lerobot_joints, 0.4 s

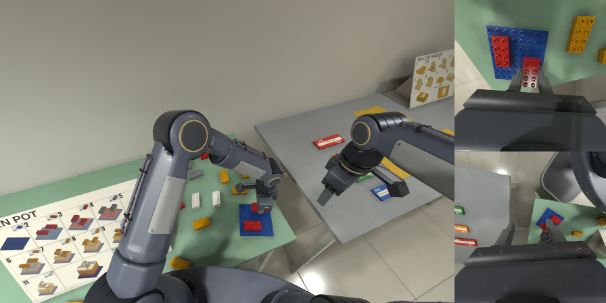R joints -4 0 4 112 -21 72 -26, 347 -244 294, 0 0 -100, -65 76 0, 66. L joints -27 62 13 92 -40 46 -17, 413 -84 55, 0 0 -100, 100 9 0, 30. Torso joints 506. Base. Camera 51 7 759, 67 7 -74, 10 -99 0
{"right_j1.pos": -3.6, "right_j2.pos": -0.4, "right_j3.pos": 3.8, "right_j4.pos": 112.3, "right_j5.pos": -21.0, "right_j6.pos": 71.9, "right_j7.pos": -26.2, "right_grip.pos": 60, "left_j1.pos": -27.4, "left_j2.pos": 61.9, "left_j3.pos": 12.8, "left_j4.pos": 92.2, "left_j5.pos": -39.9, "left_j6.pos": 46.1, "left_j7.pos": -17.1, "left_grip.pos": 28, "t1.pos": 506.1, "forward.pos": 0.0, "left.pos": 0.0, "turn_left.pos": 0.0}

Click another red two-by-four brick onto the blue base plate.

{"right_j1.pos": -3.6, "right_j2.pos": -0.4, "right_j3.pos": 3.8, "right_j4.pos": 112.3, "right_j5.pos": -21.0, "right_j6.pos": 71.9, "right_j7.pos": -26.2, "right_grip.pos": 60, "left_j1.pos": -27.7, "left_j2.pos": 64.2, "left_j3.pos": 11.6, "left_j4.pos": 91.5, "left_j5.pos": -40.6, "left_j6.pos": 44.6, "left_j7.pos": -16.1, "left_grip.pos": 0, "t1.pos": 506.1, "forward.pos": 0.2, "left.pos": 0.0, "turn_left.pos": 0.0}
